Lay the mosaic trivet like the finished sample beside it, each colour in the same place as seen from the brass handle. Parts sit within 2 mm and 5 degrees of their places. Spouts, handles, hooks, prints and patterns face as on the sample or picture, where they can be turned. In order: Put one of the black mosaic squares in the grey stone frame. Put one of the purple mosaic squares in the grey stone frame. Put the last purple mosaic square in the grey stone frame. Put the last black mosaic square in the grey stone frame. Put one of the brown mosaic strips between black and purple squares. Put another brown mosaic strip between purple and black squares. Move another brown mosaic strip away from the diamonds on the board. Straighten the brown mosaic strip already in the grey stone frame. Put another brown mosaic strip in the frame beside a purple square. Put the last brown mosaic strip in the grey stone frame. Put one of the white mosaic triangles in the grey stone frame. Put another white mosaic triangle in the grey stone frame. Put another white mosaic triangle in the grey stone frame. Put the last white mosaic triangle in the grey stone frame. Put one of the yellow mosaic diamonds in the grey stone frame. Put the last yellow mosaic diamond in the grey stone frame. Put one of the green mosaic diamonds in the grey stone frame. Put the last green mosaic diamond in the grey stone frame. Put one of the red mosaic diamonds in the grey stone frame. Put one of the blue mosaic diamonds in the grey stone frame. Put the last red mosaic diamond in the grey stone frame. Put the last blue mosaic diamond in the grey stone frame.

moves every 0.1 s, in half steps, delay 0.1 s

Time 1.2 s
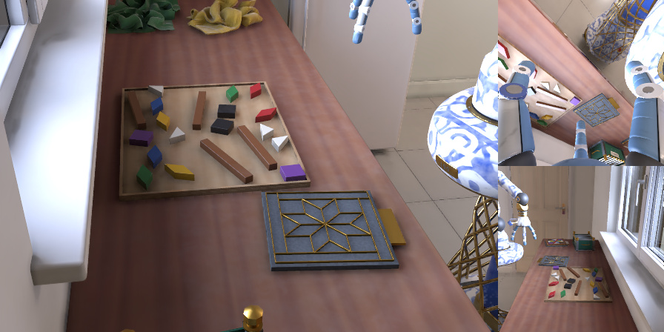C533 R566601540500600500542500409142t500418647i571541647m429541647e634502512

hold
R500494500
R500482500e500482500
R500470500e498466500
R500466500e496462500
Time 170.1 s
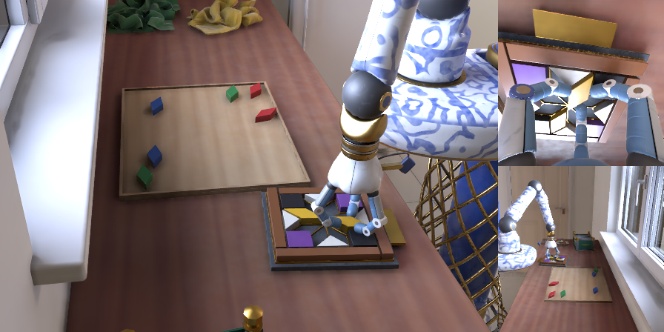C533 R547660454500600500468500405030t500476633i519512632m481512632e567522479

Rt500498500i501501500m499501500
Rt500497500i502501500m498501500
Rt500497500i503502500m497502500
Rt500494501i505503500m494503500
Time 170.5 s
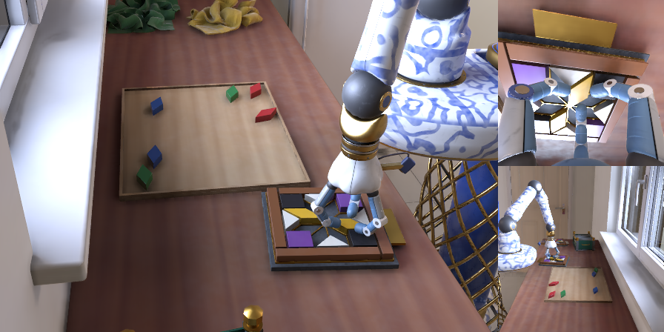C533 R547660454500600500468500405033t500474633i520512632m480512632e567522479

Rt500494501i505502500
Rt500495501
Rt500496500
hold
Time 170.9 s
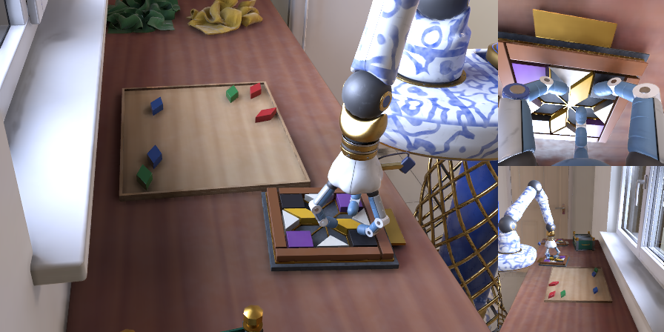C533 R547660454500600500468500405044t500469633i525515632m475515632e567522479

R499490503t500500499
R497480510t500502500
R486478533500502500500t500503500
R474482558500504500500
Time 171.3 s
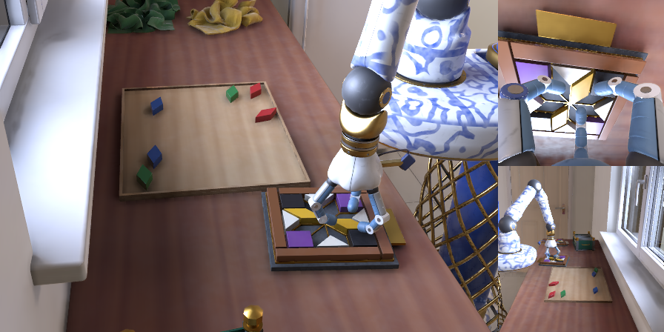C533 R547658455500600500468500405046t500468632i526515632m474515632e568521480

R463486583500506500500
R460488597500506500500
R456490603501506502500
R456492604501506502500
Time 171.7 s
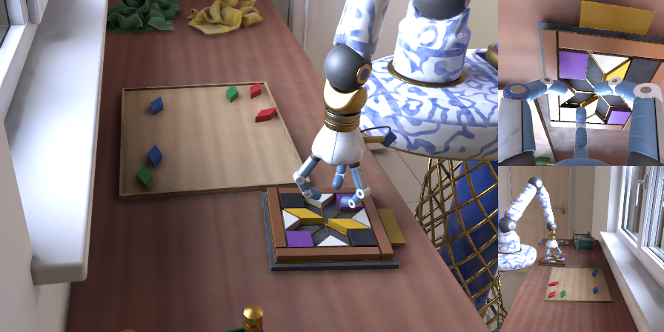C533 R540655470500600500465500406044t500470633i526515632m474515632e561516490

R456496604500506500500
R456496604502506499500
R456498603502506499500
R458498604503506501500
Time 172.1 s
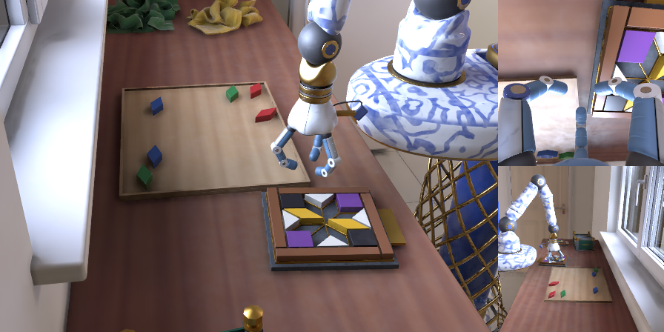C533 R531654492500600499461499408044t500470633i526515632m474515632e552513504

R458498604501506502500
R458498604501506502500
R458500604502506499500
R456502604502506499500
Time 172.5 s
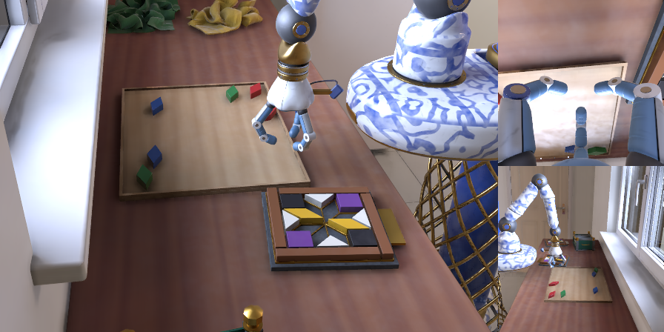C533 R522653514500600499457499410044t500470633i526515632m474515632e545512520

R457502606502506499500
R459502606503506501500
R459502606501508502500
R460502603501508502500e487514560
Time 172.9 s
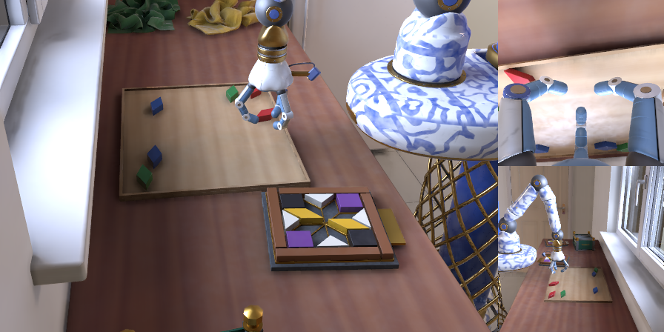C533 R514654536500600500453500412044t500470633i526515632m474515632e541514535

R460504603502506499500
R459506601502506499500
R458508604501506502500
R460508603501506502500
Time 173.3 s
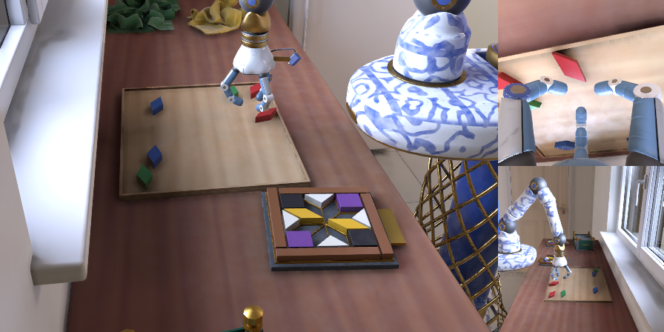C533 R505655557501600500449500414044t500470633i526515632m474515632e538518548

R461508601503506501500
R463510594503506501500
R472514576
R481514553500504500500
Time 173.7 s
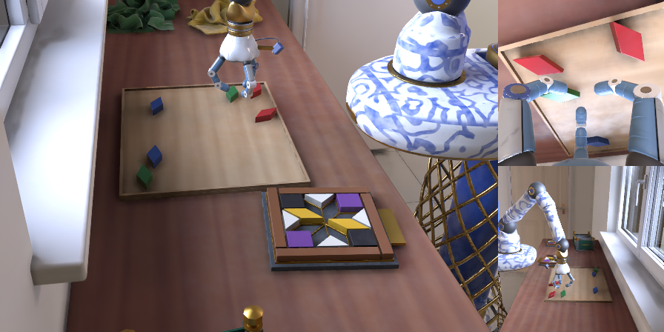C533 R497657578500600500445500416044t500470633i526515632m474515632e535524561

R488510527
R493506511
hold
R500500500
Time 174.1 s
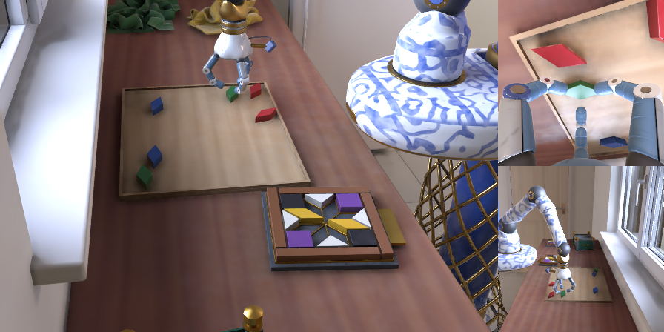C533 R494659586501600499444500417044t500470633i526515632m474515632e534529565

hold
hold
R500510500t500503500i496498500m504497500
R500520500
R500518500t500506500i496498500
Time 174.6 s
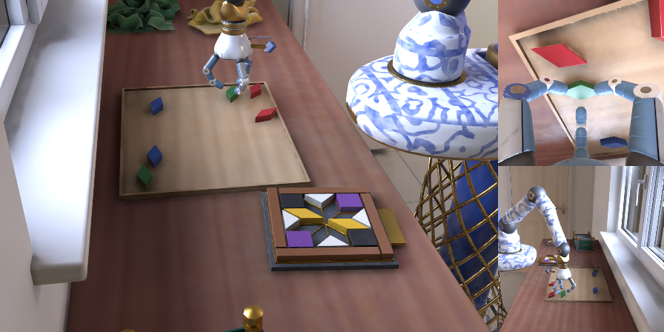C533 R494660586500600500444500417044t500470633i526515632m474515632e533529565

R500510500t500505500i496498500m504498500
Rt500504500i496498500m504498500
Rt500503500i496498500m504498500
Rt500499499i499499499m501499499
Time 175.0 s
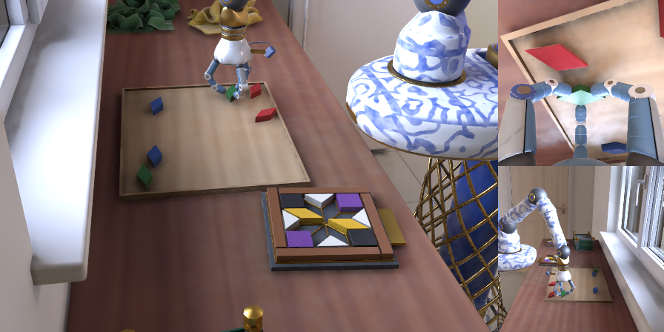C533 R494663586500600500444500417033t500476633i521512632m479512632e532531566

Rt500501499i497498498m503498498
Rt500501498
Rt500501500i498499499m502500499
R500498500
R500488500
R501476497t500500499i498500499m502499499
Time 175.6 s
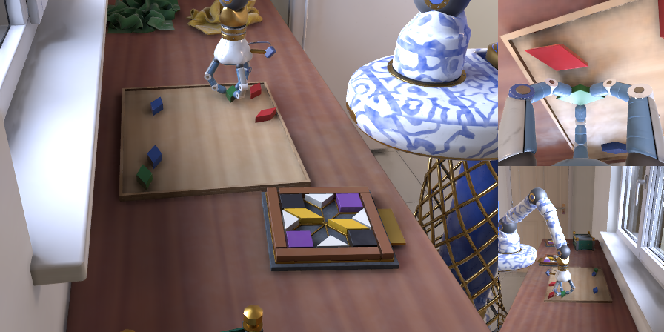C533 R494663586500600500444500417032t500476632i520511632m479511632e532531566

R504470488500502500500
R506472475500506500500
R512476445500512500500
R521480416500518500500
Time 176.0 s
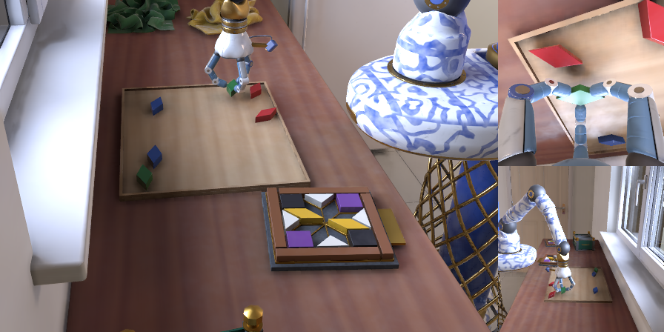C533 R495657583500600500442500418032t500476632i520511632m479511632e535526563

R527486397500522500500
R528490393500524500500
R528492393499524498500t500501500i497500499m503499499
R527492391497524499500i497499498m503499498
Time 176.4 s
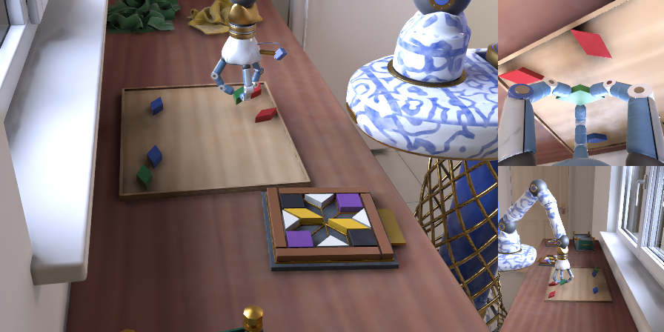C533 R500654564500600501431500428032t500475632i520511632m479511632e536519550

R527492391497524499500e511482422
R529494390498524501500
R528496388500524500500
R529498390499526498500m503499499
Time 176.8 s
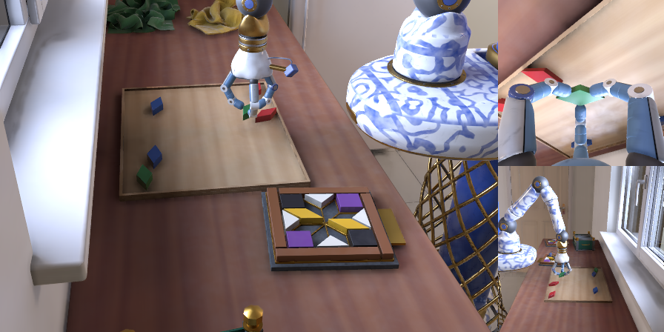C533 R505652541499600500419500442031t500476632i520511632m479511632e539515534

R529498390497526499500
R528498388497524499500
R530498392499524498500
R530498392499524498500
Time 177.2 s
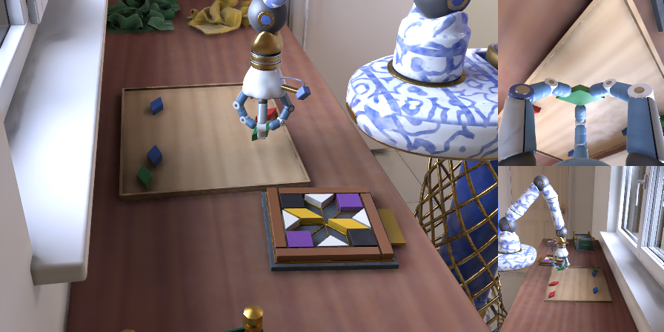C533 R511652518500600500409500458032t500476632i520511632m479511632e543514517

R529500390498524501500
R529500390498524501500
R529500390499524498500
R529502390499524498500
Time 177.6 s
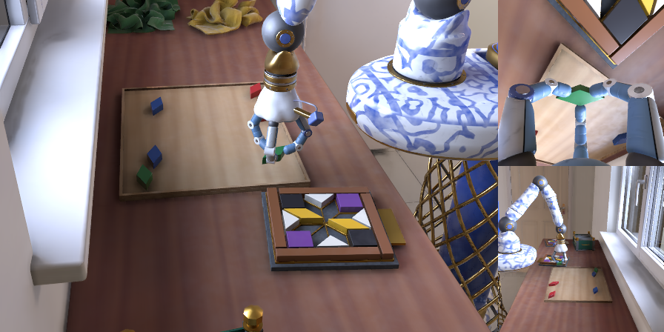C533 R517652495500600501403500475031t500476632i520511632m479511632e551515501

R530504392498524501500
R530504392498524501500e549522434
R529506396499524498500
R529510401499522498500
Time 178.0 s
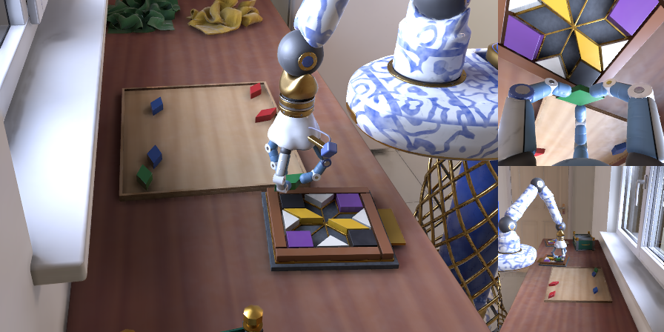C533 R523653472500600501400500492031t500476632i520511632m479511632e560519486

R523512420498518501500
R516512443498514501500
R508508469
R502506489
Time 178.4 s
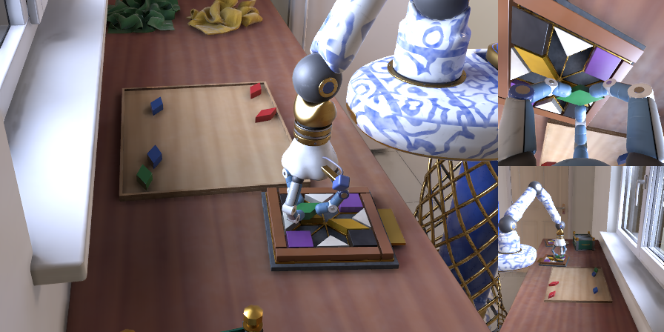C533 R528655455500600501400500506031t500476632i520511632m479511632e567524476

hold
hold
hold
R499502498500502500500
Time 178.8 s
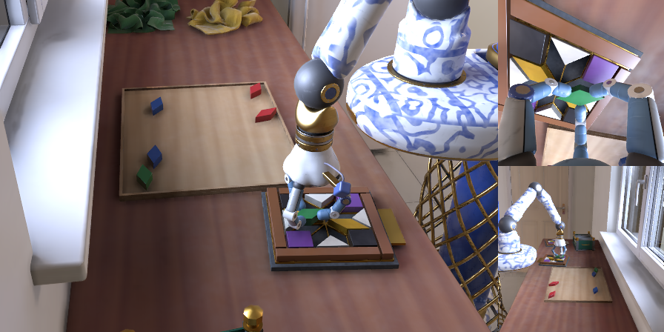C533 R528656454500600500400500507031t500476632i520511632m479511632e567525476

R499504498500504500500i497500499
R499508498500504500500m502498499
R497512499
R500514500i498500499m502499499
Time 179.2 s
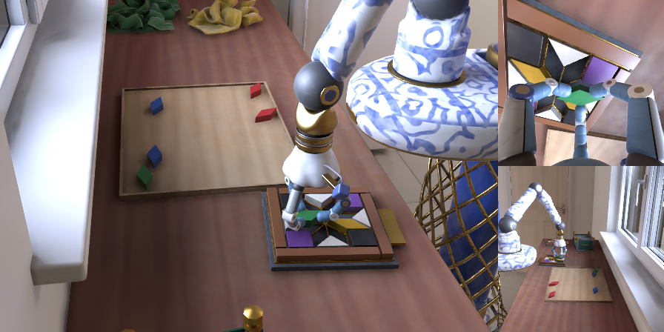C533 R528657453500600500400500509031t500476632i520511632m479511632e567526475

R500514500
R500510500
R500506500
hold
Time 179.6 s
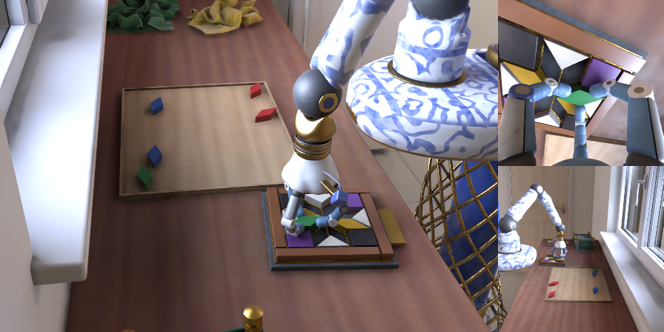C533 R528660453500600500400500509032t500476632i520511632m479511632e566528474

hold
hold
Ri499500500m501500500
Rt500499500i499500500m501500500
Ri501501500m499500500
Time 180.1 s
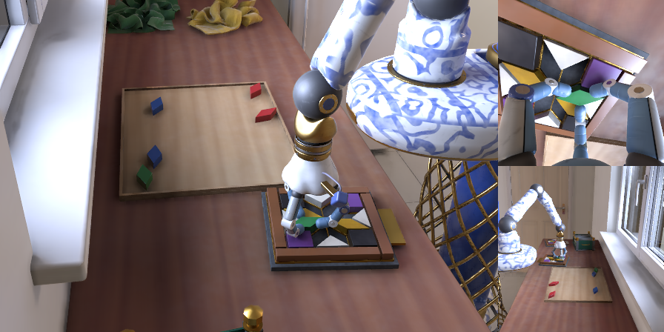C533 R528660453500600500400500509032t500476632i520511632m479511632e566528474

Rt500498500i502501500m498501500
Rt500497500i503501500m497502500
Rt500497500i503502500m497502500
Rt500496500i504502500m496502500
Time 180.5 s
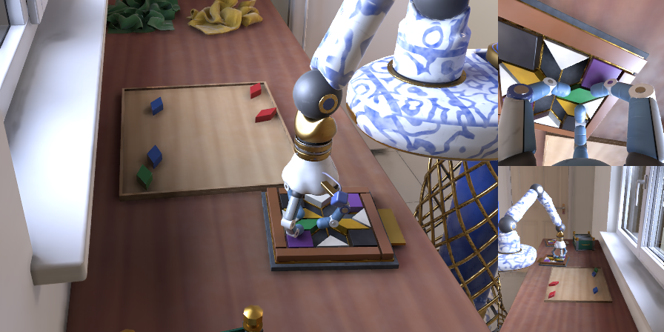C533 R528660453500600500400500509035t500474632i522512632m478511632e566528474

Rm496502500
Ri502501500m498501500
hold
R498494501
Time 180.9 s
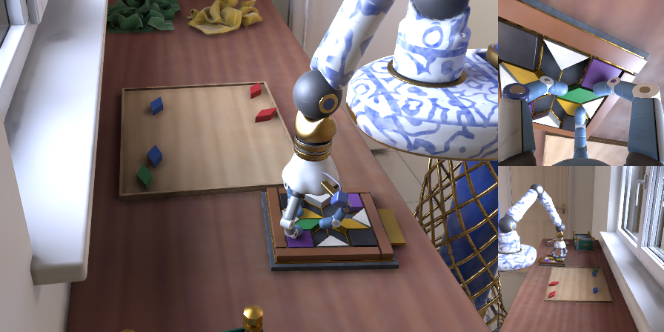C533 R528660453500600500400500509043t500470632i525514632m474513632e566528474

R496484501
R482476510500498500500i501501500
R456476524500496500500m500501500
R428480536500492500500m500501501
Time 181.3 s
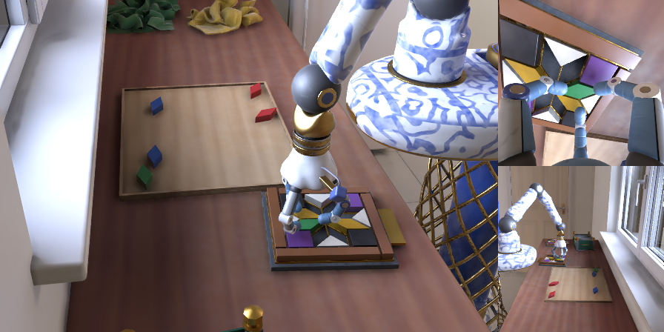C533 R526657454500600500400500509044t500470632i525514632m474513632e566526475

R410484545500488500500i500501501
R401488550500486500500m500501501
R397492551500488500500
R397496551501488502500
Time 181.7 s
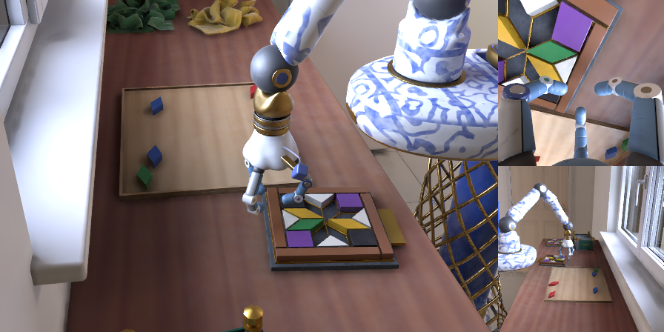C533 R509654462500600500400500501045t500469632i526515633m474515633e556527481

R399500550501486502500e443526524
R400500552501486502500e441532525
R398502553498488501500e440536529
R398504553498488501500e439542532
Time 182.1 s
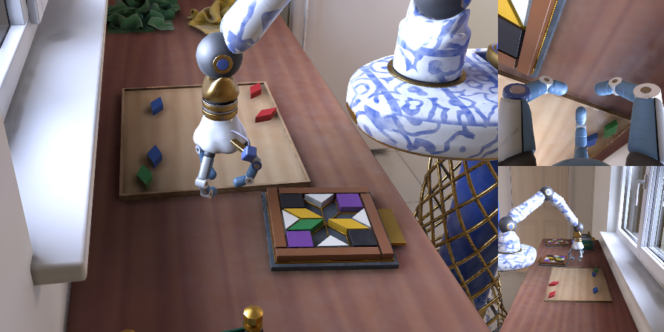C533 R488654473500600500400500491045t500469632i526515633m474515633e543532487

R399508550501486502500e441546536
R401510550501486502500e441552538
R405514548499488503500
R416516544499490503500
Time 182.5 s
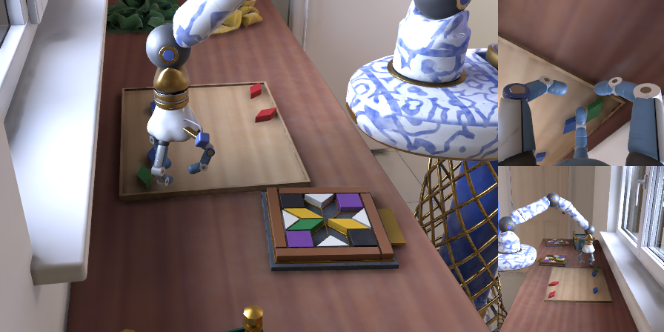C533 R467655484501600500402501482045t500469632i526515633m474515633e530542494

R435518533501492502500
R460516520
R482512509
R494506502
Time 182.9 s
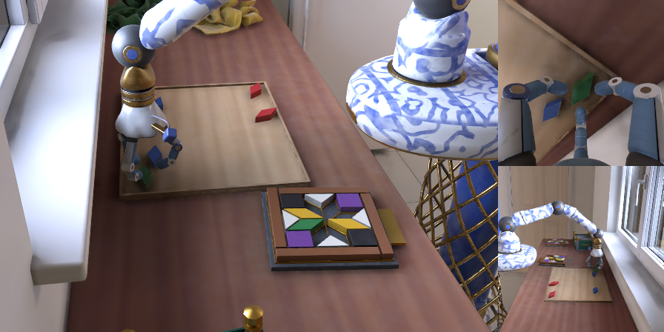C533 R453659491501600500403501476045t500469632i526515633m474515633e521554500

hold
hold
hold
R500508500t500503501i496497500m505497500
R500518500
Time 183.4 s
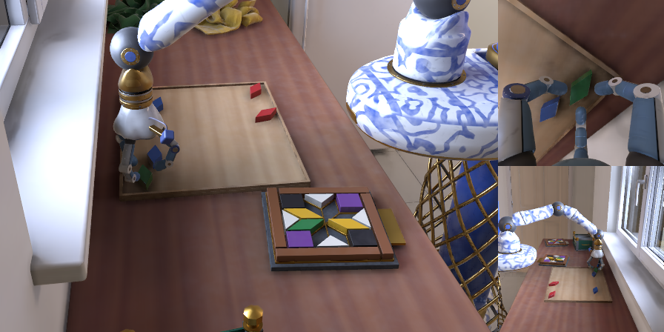C533 R452660491500600500403500476045t500469632i526515633m474515633e521555500

R500518500t500504500i496497500
R500510500t500505500i495497500m505497500
Rt500505500i495497500m505497500
Rt500504500i495497500
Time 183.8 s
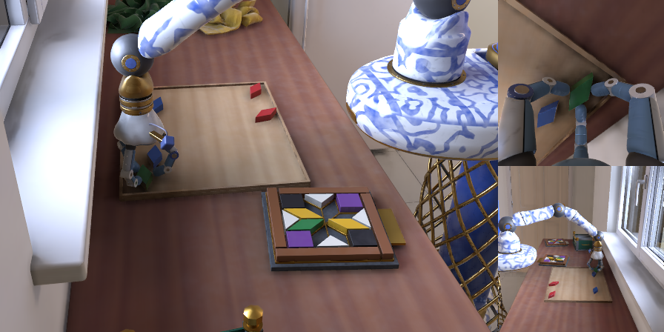C533 R452663491500600500403500476034t500474633i521512633m479512633e520557500

Rt500499499i498499499m501499499
Rt500501498i496498497m504498497
hold
Rt500504499i496497498m504498498
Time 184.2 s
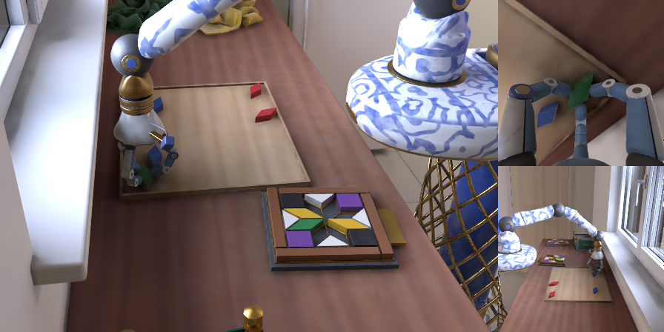C533 R452663491500600500403500476030t500475633i519511633m481511633e520557500

R500498500
R500488500m502497499
R500476500
R508470499500496500500
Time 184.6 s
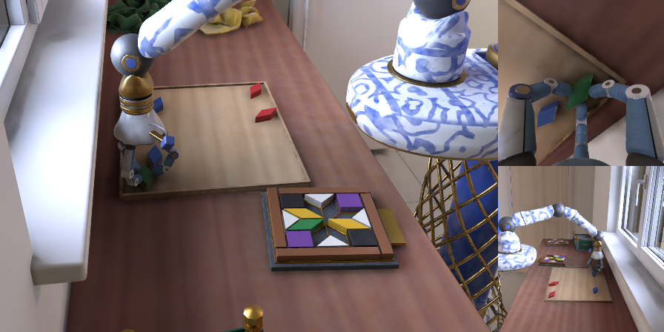C533 R452662491500600500403500476029t500475633i518511633m482511632e520556500

R520472495500490500500
R537476489500480500500
R555482483500470500500i498496498
R567486479500464500500
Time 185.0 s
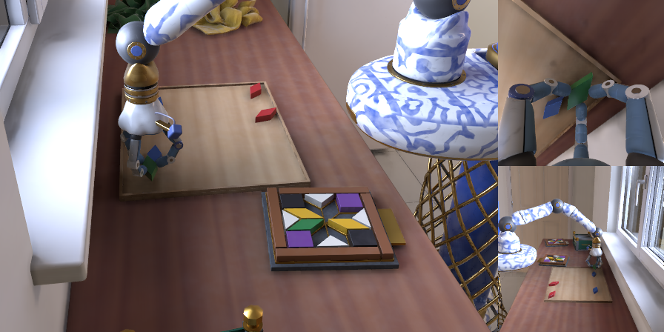C533 R456657490500600500405500469029t500475633i518511633m482511632e523549500

R571488479500462500500
R571490479501462497500
R571492479501462497500
R573494479500462500500
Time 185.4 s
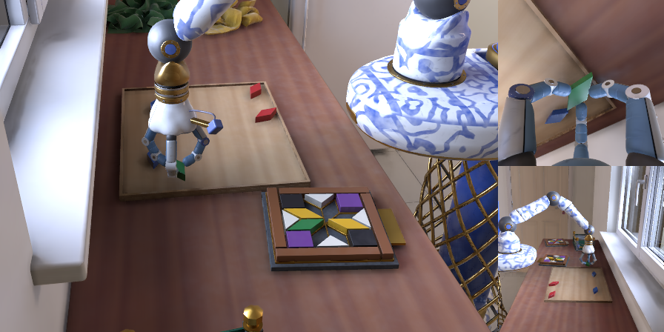C533 R470654486499600500417499445029t500475633i518511633m482511632e530537498

R572494477500462500500
R573494479501462497500
R570496477501460497500
R571498479500462500500e532472493
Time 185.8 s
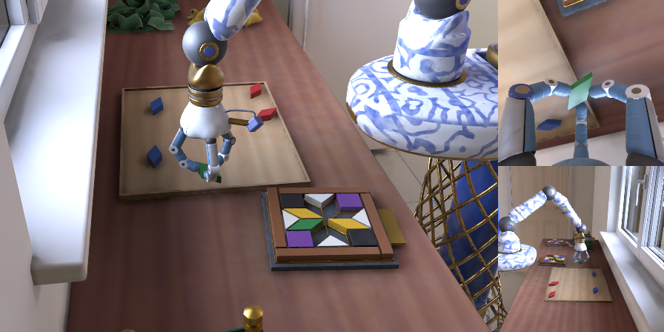C533 R485653481499600500435500424029t500475633i518511633m482511632e537529498

R571498479500462500500e533474491
R573496479499462498500
R572498477499462498500
R571500479502462499500
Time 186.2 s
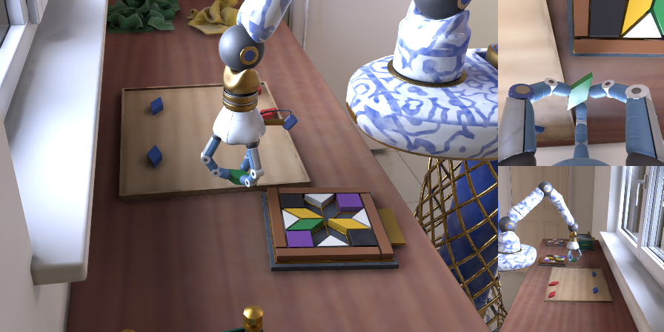C533 R501652476500600500460499408029t500475633i518511633m482511632e544523497

R570500477502462499500
R570500477500462500500
R571500479500462500500
R573502479499462498500
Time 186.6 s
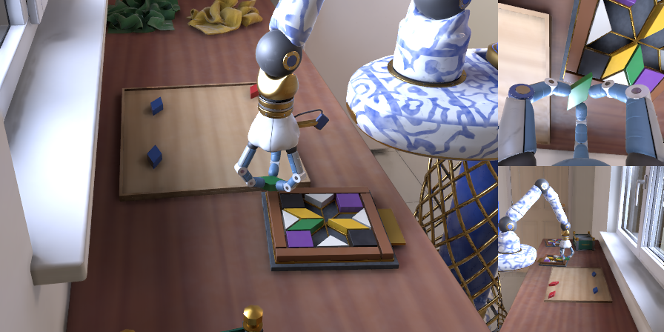C533 R515652472499600500487500401029t500475633i518511633m482511632e550519495

R573502479499462498500
R571504479500462500500
R571504479502462499500
R569506478502462499500
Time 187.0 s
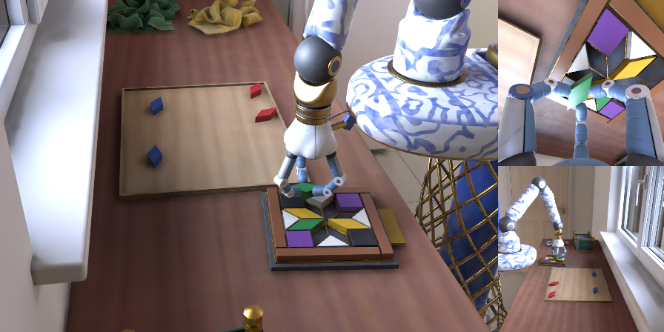C533 R531653467500600500515500401029t500475633i518511633m482511632e556516493

R565510479499466498500
R553512483499472498500
R538512489500480500500
R521508495500488500500
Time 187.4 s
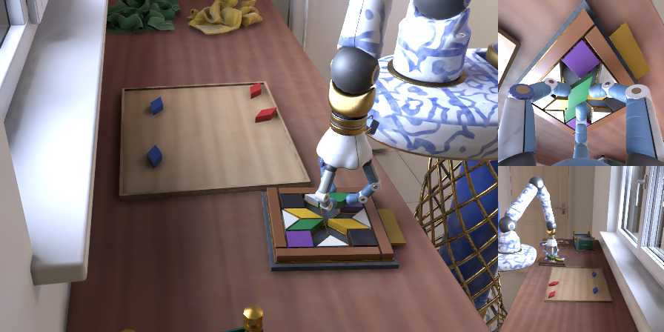C533 R544655463500600500539500408029t500475633i518511633m482511632e561516489

R510506499
hold
hold
hold
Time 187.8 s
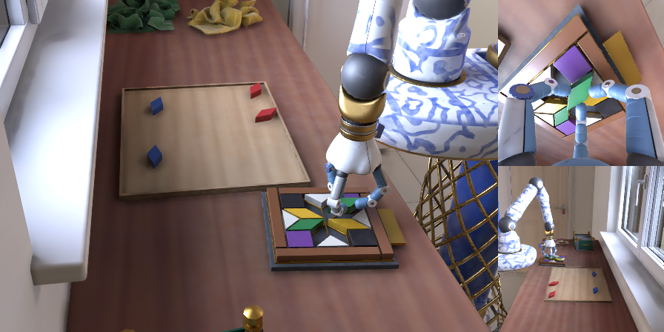C533 R547656462500600500544500410029t500475633i518511633m482511632e562517487

R501500497500498500500
R503502497500496500500
R503508497500494500500
R502512499
